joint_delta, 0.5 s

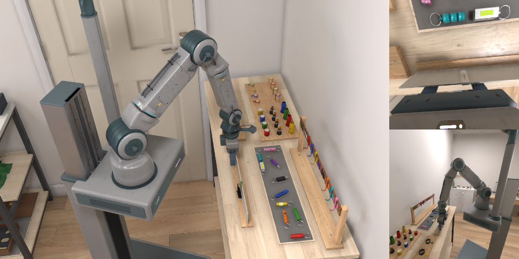R joints -50 46 2 119 -2 14 -149, 325 334 24, -1 1 -100, 37 -93 -1, 67. Torso joints 592. Base. Camera 685 -926 1218, -30 73 -62, 94 32 -7

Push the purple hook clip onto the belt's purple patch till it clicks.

R501479502506498515502485 B500500500
